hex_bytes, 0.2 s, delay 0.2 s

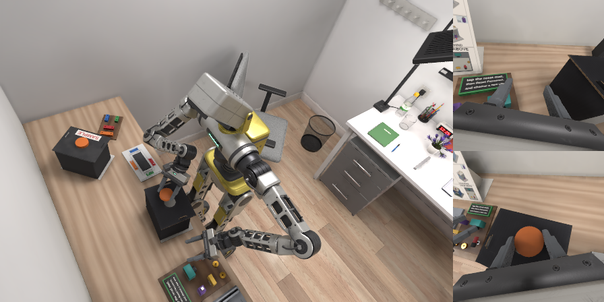R -68 1138 630, -34 77 -54, -85 0 53, 56. L 53 1217 419, -87 47 -16, -18 0 98, 64. Base. Camera 2141, 13 78 61, 99 -17 0

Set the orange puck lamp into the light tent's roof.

7FC7EC80480B8047E794F8008008008008008006AE800800800
